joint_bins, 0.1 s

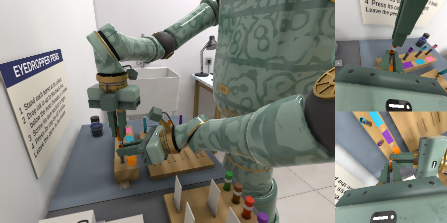R joints 60 -8 -65 61 88 -119 -150, 471 62 134, 0 -1 -100, -93 36 0, 9. L joints 54 35 -109 102 -23 -63 -52, 464 68 83, 85 -41 -34, -43 -90 1, 11. Torso joints 451. Base. Camera 451 496 367, -23 -89 -39, -97 25 0

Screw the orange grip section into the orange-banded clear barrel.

128 127 128 127 127 129 127 1 128 128 128 128 128 128 128 1 128 128 128 128
